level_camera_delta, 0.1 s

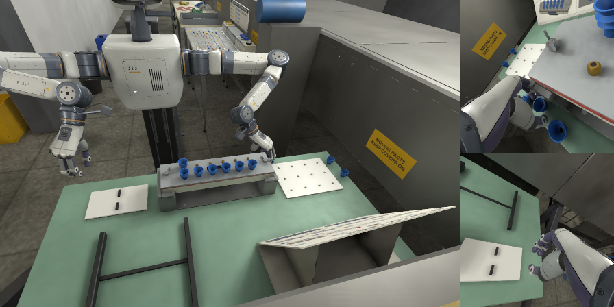R -438 524 510, 0 100 1, -15 1 -99, 26, tips 15 27 125, 24 67 125, 6 68 125, -10 40 66, -21 39 60. L 165 658 726, 0 100 0, -96 0 27, 43, tips 15 -18 125, 24 -76 125, 7 -76 125, -10 -40 66, -21 -39 59. Base. Camera 690, 3 65 76, 100 -5 0

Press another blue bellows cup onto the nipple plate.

R500500500500500500501t500499499i500500500m499500500r500501500l500500500 L500500500500500500486t500491500i500509500m500509500r500500500l500500500 B500500500
